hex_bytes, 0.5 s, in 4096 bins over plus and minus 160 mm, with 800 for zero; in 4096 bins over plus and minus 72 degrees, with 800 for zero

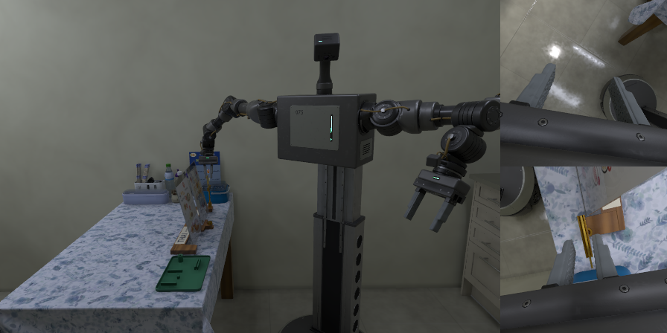R -266 491 1899, -1 94 -33, -100 0 3, 24. L 412 324 755, -48 86 -15, -31 0 95, 70. Base. Camera 705, -1 23 97, 100 3 0

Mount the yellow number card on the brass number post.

7F05905DF800800800C938008008008008008005D3800800800
